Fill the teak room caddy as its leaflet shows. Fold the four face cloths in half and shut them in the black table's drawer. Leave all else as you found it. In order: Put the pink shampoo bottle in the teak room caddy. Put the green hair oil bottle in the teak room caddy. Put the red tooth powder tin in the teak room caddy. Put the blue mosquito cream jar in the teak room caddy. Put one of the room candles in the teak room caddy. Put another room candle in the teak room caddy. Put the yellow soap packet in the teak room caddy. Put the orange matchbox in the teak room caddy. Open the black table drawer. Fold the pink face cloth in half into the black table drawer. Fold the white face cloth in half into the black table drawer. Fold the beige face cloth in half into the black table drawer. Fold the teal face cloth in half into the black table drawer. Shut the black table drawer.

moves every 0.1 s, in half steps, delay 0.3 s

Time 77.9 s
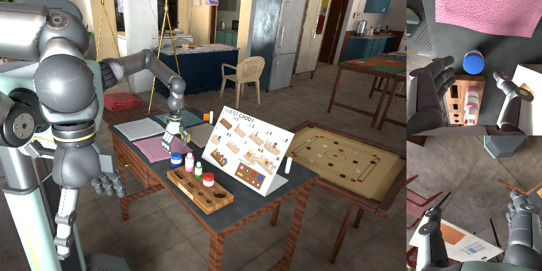C526 R455584342500600500516500599126t500425645i523574647m500574647r477574647e378506347 L473663547500600500579500561075t500547645i523455647m500454647r477454647e431568602

L498532499
L498540499
Re504500499 L499538498500498500500e511516495
L498538499e510518497
L496536501e509510496
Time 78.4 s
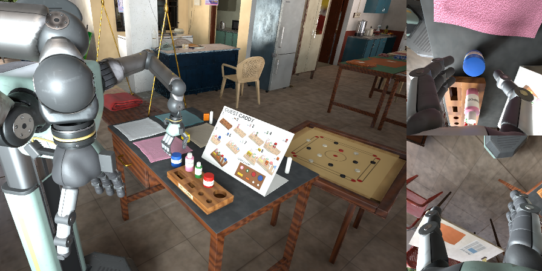C526 R455584342500600500516500599126t500425645i523574647m500574647r477574647e378506347 L472668546500600500580500561075t500547645i523455647m500454647r477454647e433568601

L500522500e507504496
hold
hold
hold
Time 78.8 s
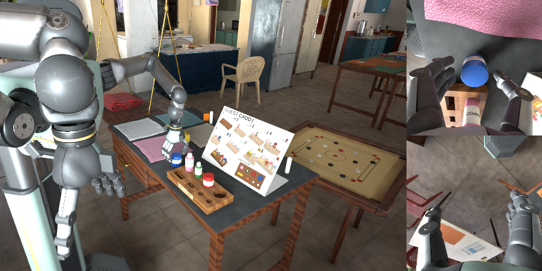C526 R455584342500600500516500599126t500425645i523574647m500574647r477574647e378506347 L473675546499600500579500561075t500547645i523455647m500454647r477454647e435571600

hold
hold
L498496499
hold
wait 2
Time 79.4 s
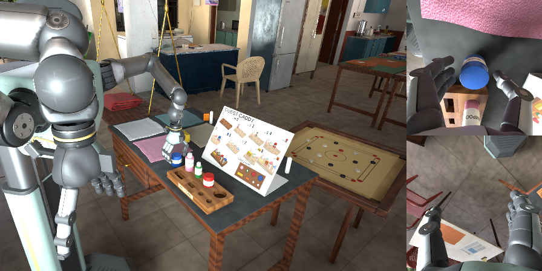C526 R455584342500600500516500599126t500425645i523574647m500574647r477574647e378506347 L473676546500600500579500561075t500547645i523455647m500454647r477454647e435571600

Lt500497500i500503500m500503500r500503500
Lt500495500i500505500m500505500r500504500
Lm500505500r500505500
Lt500496500i500505500m500505500r500505500
Lt500496500i500505500m500505500r500505500
Lt500495500i500505500m500505500r500505500
Lt500495500i500505500m500505500r500505500
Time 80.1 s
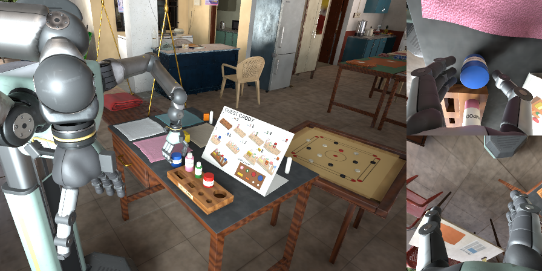C526 R455584342500600500516500599126t500425645i523574647m500574647r477574647e378506347 L473676546500600500579500561068t500544645i523458647m500458647r477458647e435571600

Lt500495500i500505500m500505500r500505500
Lt500495500i500505500m500505500r500505500
Lt500495500i500505500m500505500r500505500
Lt500495500i500505500m500505500r500506500
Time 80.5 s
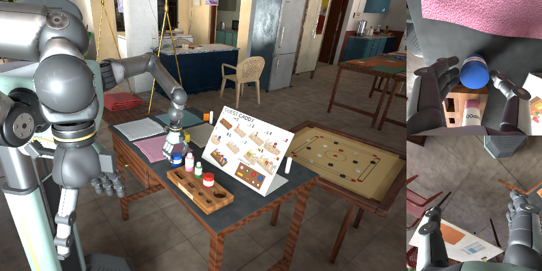C526 R455584342500600500516500599126t500425645i523574647m500574647r477574647e378506347 L473676546500600500579500561056t500539645i523464647m500464647r477464647e435571600

Lt500500499i500505500m500501500r500506500
Lt500501500i500506500r500506500
Li500506500r500506500
Li500506500r500506500
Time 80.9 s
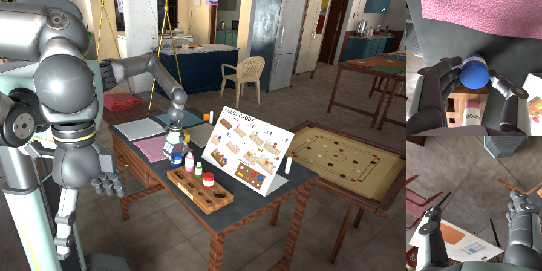C526 R455584342500600500516500599126t500425645i523574647m500574647r477574647e378506347 L473676546500600500579500561050t500536645i523469647m500468647r477469647e435571600

Li500506500r500506500
Li500506500r500501500
Li500506500
Lt500497499i500501499m500502500r500503499
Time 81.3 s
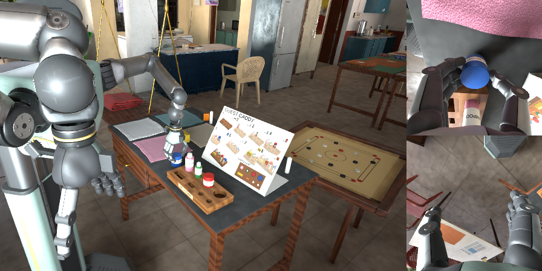C526 R455584342500600500516500599126t500425645i523574647m500574647r477574647e378506347 L473676546500600500579500561052t500537645i523477647m500468647r477476647e435571600

Lt500491498i500502498m500504499r500507498
Lt500486497i500505498m500506499r500509498
Lt500485497i500507498m500507499r500508498
Lr500508498
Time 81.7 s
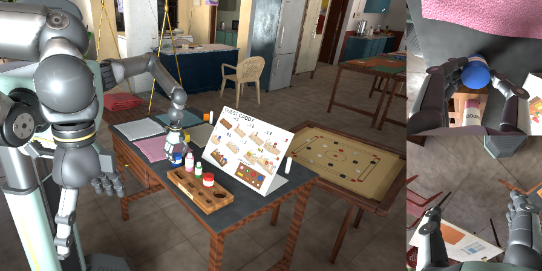C526 R455584342500600500516500599126t500425645i523574647m500574647r477574647e378506347 L473676546500600500579500561051t500537645i523480647m500469647r477477647e435571600

hold
hold
L499474502
L501448502
L503432503
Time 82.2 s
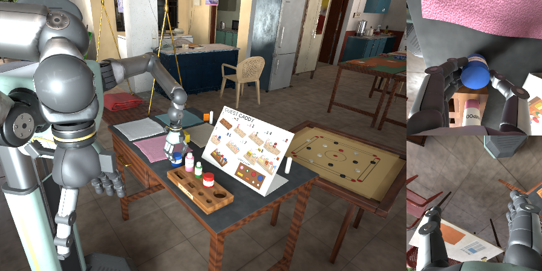C526 R455584342500600500516500599126t500425645i523574647m500574647r477574647e378506347 L473676546500600500579500561048t500536645i523480646m500470647r477478647e435571600

L507426504
L525428500
L547434496500500500500
L567442489
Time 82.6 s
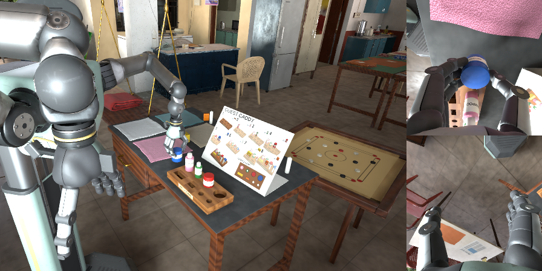C526 R455584342500600500516500599126t500425645i523574647m500574647r477574647e378506347 L473667546500600500579500561048t500536645i523480646m500470647r477478647e432570601

L580448481e560456468
L584460474e567450458
L583470468501502498500e568454451
L570486459e567466447
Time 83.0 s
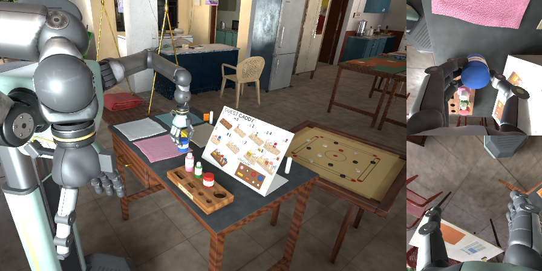C526 R455584342500600500516500599126t500425645i523574647m500574647r477574647e379506347 L483653546500600500579500561048t500536645i523480646m500470647r477478647e437566599

L564494450e565466442
L560498443e564470436
L557498433e561482434
L549500427e558488431
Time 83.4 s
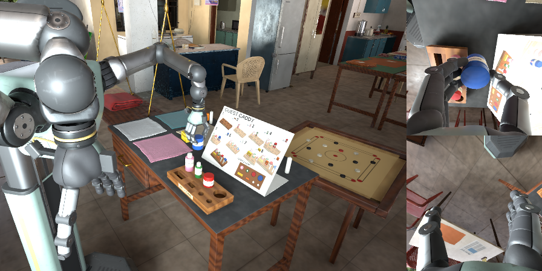C526 R455584342500600500516500599126t500425645i523574647m500574647r477574647e378506347 L502647537500600500580500561048t500536645i523480646m500470647r477478647e455554586

L548500421e557490425
L543500419e553496424
L537500418e547500426
L529504422e541502427
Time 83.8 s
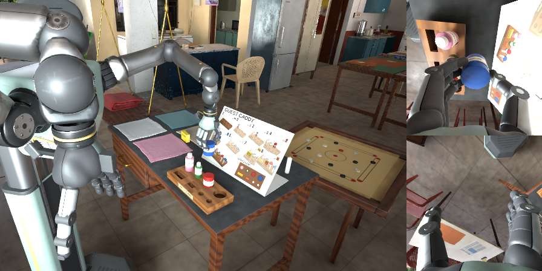C526 R455584342500600500516500599126t500425645i523574647m500574647r477574647e378506347 L515647522500600501580499561048t500536645i523480646m500470647r477478647e468551570

L523506422e535504429
L515512415e532508425
L509518407
L502528413
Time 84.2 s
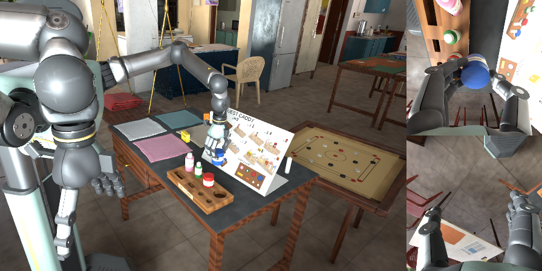C526 R455584342500600500516500599126t500425645i523574647m500574647r477574647e378506347 L522648506500600501579499561048t500536645i523480646m500470647r477478647e475551558

L499534426
L498542451
L496546476
L496546493
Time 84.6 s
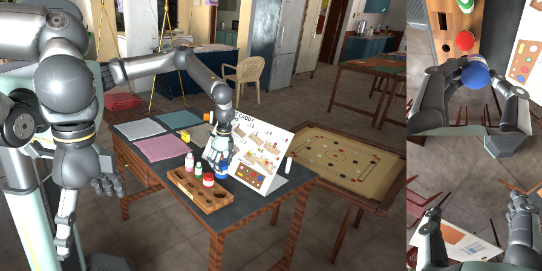C526 R455584342500600500516500599126t500425645i523574647m500574647r477574647e378506347 L525652487500600501580499561048t500536645i523480646m500470647r477478647e482554541

L496538501498500501500
L499520502
L499506502
hold
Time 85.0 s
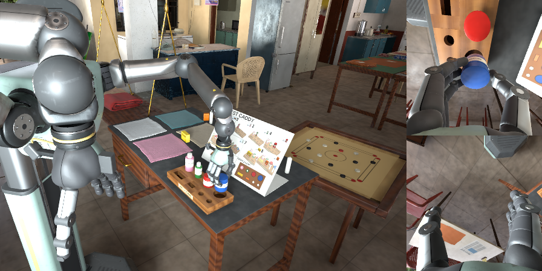C526 R455584342500600500516500599126t500425645i523574647m500574647r477574647e378506347 L524663479500600501580499561048t500536645i523480646m500470647r477478647e484561534

hold
hold
hold
L497498505
hold
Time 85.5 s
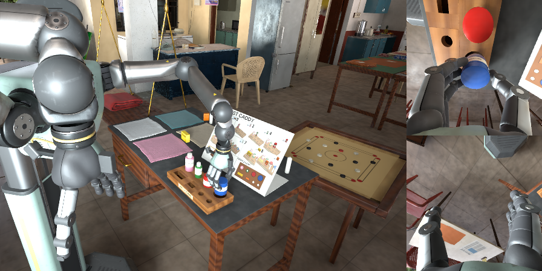C526 R455584342500600500516500599126t500425645i523574647m500574647r477574647e378506347 L525665479500600500580500561048t500536645i523480646m500470647r477478647e484562534

hold
L499496502
hold
hold
L498500501
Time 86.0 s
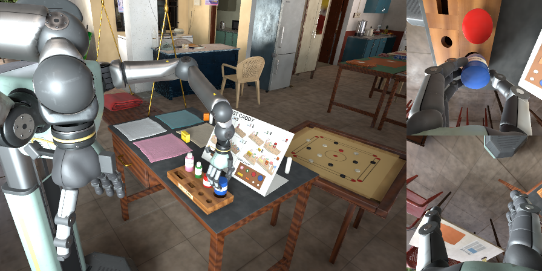C526 R455584342500600500516500599126t500425645i523574647m500574647r477574647e378506347 L524665480500600500580500561048t500536645i523480646m500470647r477478647e484562535

L495502497
L495506497
L498508499
L499510502
L499510502m500507498
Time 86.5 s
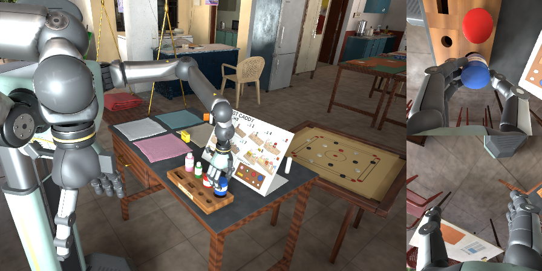C526 R455584342500600500516500599126t500425645i523574647m500574647r477574647e378506347 L524666479500600500580500561048t500536645i523480646m500470647r477478647e484563534

L499510502
L499508502
L497508503
L499510502
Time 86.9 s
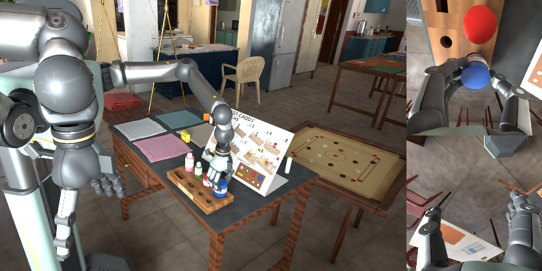C526 R455584342500600500516500599126t500425645i523574647m500574647r477574647e378506347 L524668479500600500580500561048t500536645i523480646m500470647r477478647e485564534

L499510502
L499508502
L499508502
L498510501
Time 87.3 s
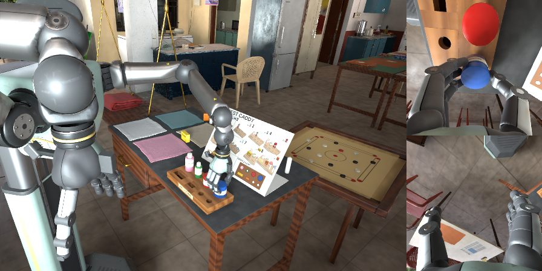C526 R455584342500600500516500599126t500425645i523574647m500574647r477574647e378506347 L524671479500600500580500561048t500536645i523480646m500470646r477478647e485566533

L496510501
L496510501
L499498502
hold
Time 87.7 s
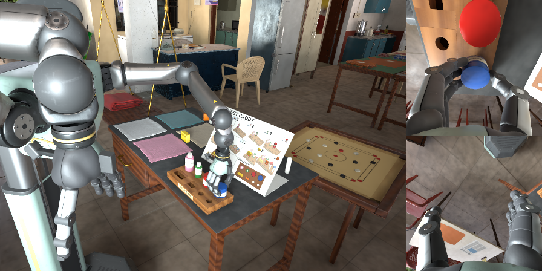C526 R455584342500600500516500599126t500425645i523574647m500574647r477574647e378506347 L524673479500600500579500561048t500536645i523480646m500470646r477478647e485567533

hold
L498498501
hold
hold
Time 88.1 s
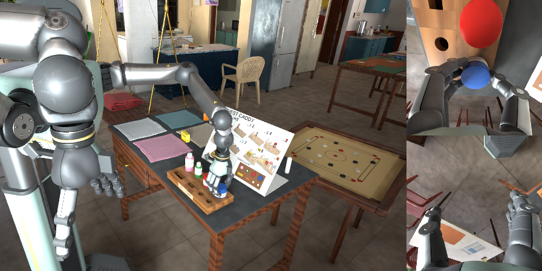C526 R455584342500600500516500599126t500425645i523574647m500574647r477574647e378506347 L524673479500600500579500561048t500536645i523480646m500470646r477479647e485567533

Lt500489498i500505499m500506499r500507498
Lt500496500i500502500m500502500r500503500
Lt500501500i500499500m500499500r500499500
hold
Li500499500m500499500r500499500
Lt500501500i500499500m500499500r500499500
Lt500502500i500497500m500497500r500497500
Lt500506500i500491500m500494500r500491500
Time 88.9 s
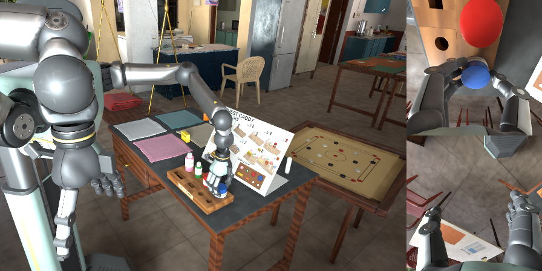C526 R455584342500600500516500599126t500425645i523574647m500574647r477574647e378506347 L524673479500600500580500561051t500538645i523479647m500468646r477477647e485567533

Lt500509500i500485500m500491500r500485499
Lt500511500i500481500m500489500r500482499
Lt500508500i500485500
Lt500503500m500496500
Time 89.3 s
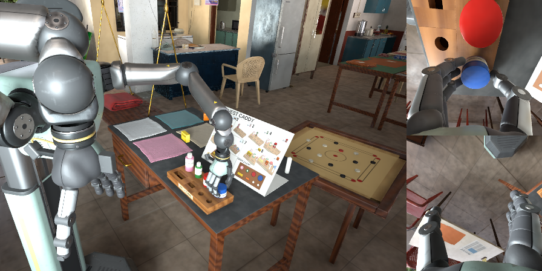C526 R455584342500600500516500599126t500425645i523574647m500574647r477574647e378506347 L524673479500600500580500561058t500541645i523473647m500465646r477472647e485567533

Lm500499500r500497500
Lt500498500
hold
Lt500497500
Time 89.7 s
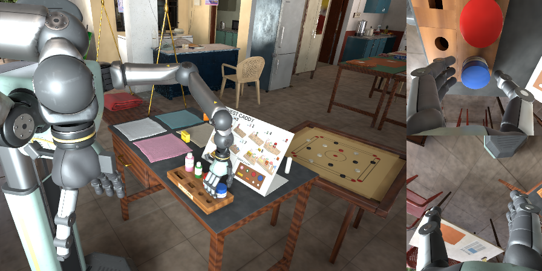C526 R455584342500600500516500599126t500425645i523574647m500574647r477574647e378506347 L524673479500600500580500561075t500549645i523456647m500456646r477457646e485567533

hold
L497496503
L497478503
L498456501
L499436502
L499422502
L495416503
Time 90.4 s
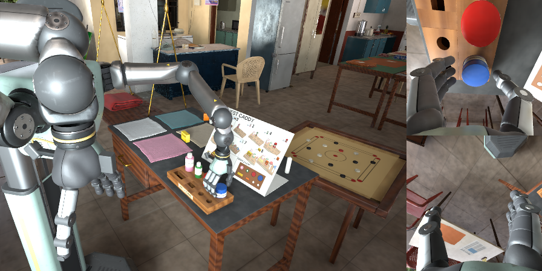C526 R455584342500600500516500599126t500425645i523574647m500574647r477574647e378506347 L524669479500600500580500561072t500546645i523456647m500456646r477456646e485565534

L494418508500498500500e490450509
L493418512e486438508
L488420516500498500500e482438511
L485420522e477436516
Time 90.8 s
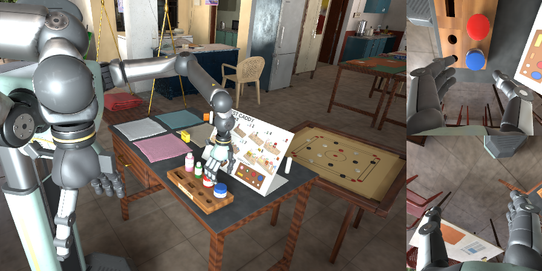C526 R455584342500600500516500599126t500425645i523574647m500574647r477574647e378506347 L524652480501600500579500561072t500546645i523456647m500456646r477456646e483554537

L482420527501498502500e474438519
L478422533501496502500e473446524
L475422538e466442528
L474424542500498500500e462444530
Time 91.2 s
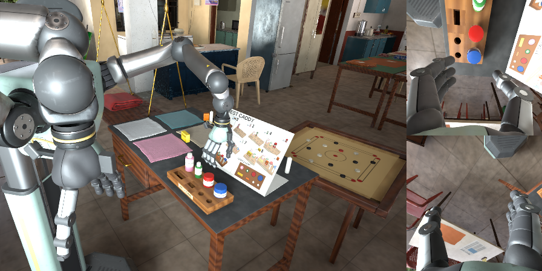C526 R455584342500600500516500599126t500425645i523574647m500574647r477574647e378506347 L522636483501600500578499562072t500546645i523456647m500456646r477456646e479544540

L470424545e459446531
L470432545500498500500e456450530
L472442542e461462527
L476452535
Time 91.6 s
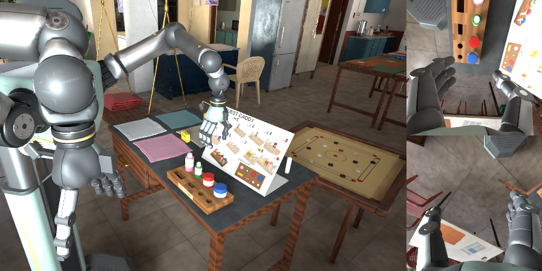C526 R455584342500600500516500599126t500425645i523574647m500574647r477574647e378506347 L516617493501600500577500564072t500546645i523456647m500456646r477456646e469528549

L482468525501498502500
L491482515
hold
hold
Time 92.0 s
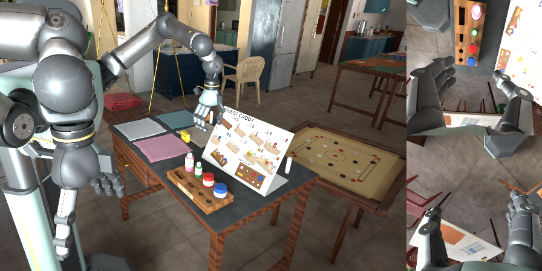C526 R454584342500600500516500599126t500425645i523574647m500574647r477574647e378506347 L511607500501600500576500565072t500546645i523456647m500456646r477456646e462522556

hold
hold
B505502499
B513506498
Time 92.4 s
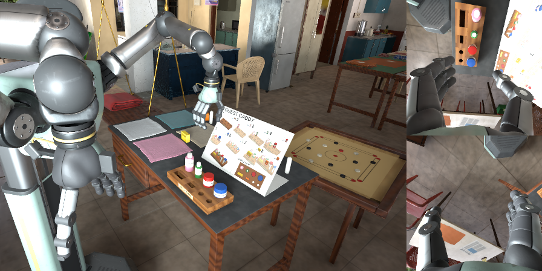C526 R455584342500600500516500599126t500425645i523574647m500574647r477574647e378506347 L511607500500600500576500565072t500546645i523456647m500456646r477456646e461522556

B524512497
B533516496
B542520495
B547522495
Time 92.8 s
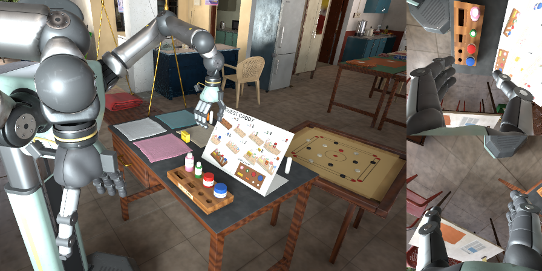C526 R457584342501600501516499599126t500425645i523574647m500574647r477574647e381506348 L513606500501600500576499564072t500546645i523456647m500456646r477456646e464522556

B551524494
B553525493
B553525493
L497498503 B549523494
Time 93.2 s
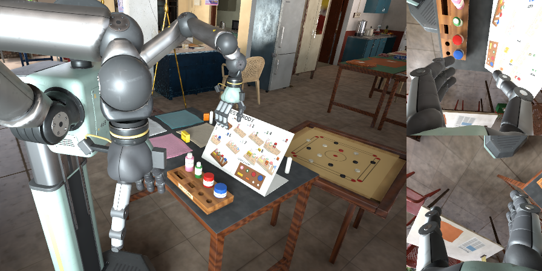C526 R477585347500600500518500598126t500425645i523574647m500574647r477574647e398506353 L536607504500600500577500563072t500546645i523456647m500456646r477456646e484522560

B544521495
B537518496
B530515496
B521510497
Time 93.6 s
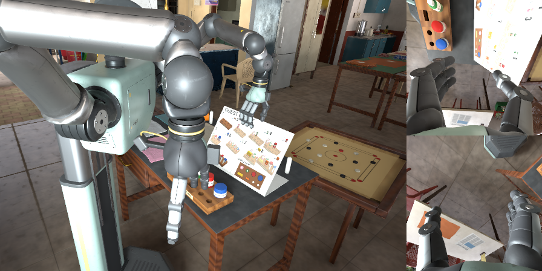C526 R498585351500600500520500598126t500425645i523574647m500574647r477574647e419506359 L560607508500600500579500562072t500546645i523456647m500456646r477456646e510522564

B510505499
hold
hold
hold
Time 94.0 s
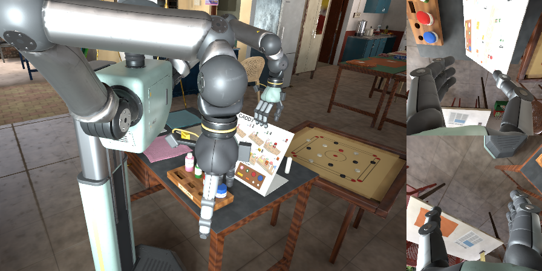C526 R510584354500600500521500598126t500425645i523574647m500574647r477574647e432506362 L573607510500600500579500561072t500546645i523456647m500456646r477456646e525521567

hold
hold
hold
hold
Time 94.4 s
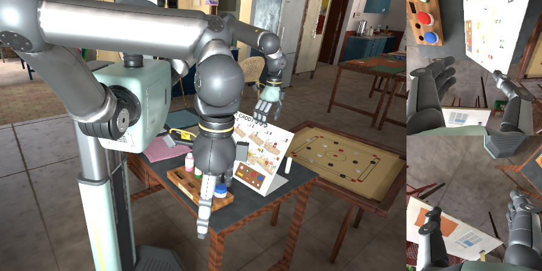C526 R508584354500600500521500598126t500425645i523574647m500574647r477574647e433506363 L572606509500600500579500561072t500546645i523456647m500456646r477456646e526522568

hold
hold
L501498504m500501500r500501500
L519498516t500496500i500504500m500504500r500504500e496488491
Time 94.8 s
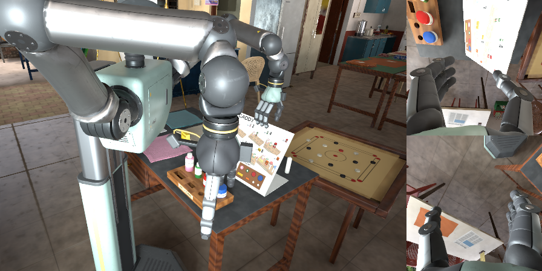C526 R509584354500600500521500598126t500425645i523574647m500574647r477574647e433506363 L573607510500600500579500561072t500546645i523456647m500456646r477456646e526522567

L537498532t500493500i500507500m500508500r500507500e495486487
L553494546t500490500i500510500m500510500r500510500e501494489
L562494554t500489500i500511500m500511500r500511500e509504487
L562496556t500498500i500501500m500501500r500501500
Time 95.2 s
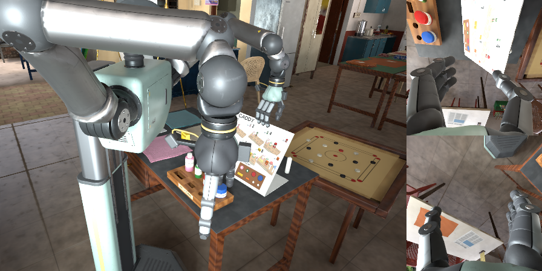C526 R509584354500600500521500598126t500425645i523574647m500574647r477574647e433506363 L577606513500600500579500561066t500543645i523459647m500459646r477459646e525520566

L561496552t500494499i500503499m500503500r500503500
L558496547t500498500i500503500m500502500r500502500
L555498546t500495500i500505500m500505500r500505500
L552500542t500496500i500502500m500502500r500502500
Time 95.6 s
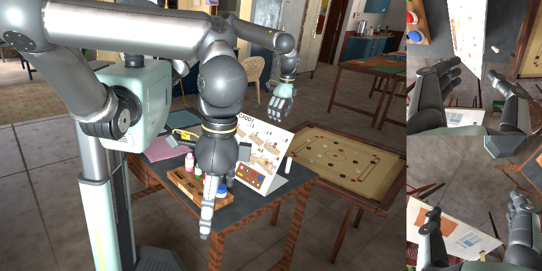C526 R509584354500600500521500598126t500425645i523574647m500574647r477574647e433506363 L589606523500600500579500561052t500536645i523466647m500467646r477466646e526521565

L551502538t500499500i500501500
L551518538t500498500i500501500m500501500r500501500
L551538538t500494499i500504500m500503500r500504500
L548560535t500498500i500501500m500501500r500501500
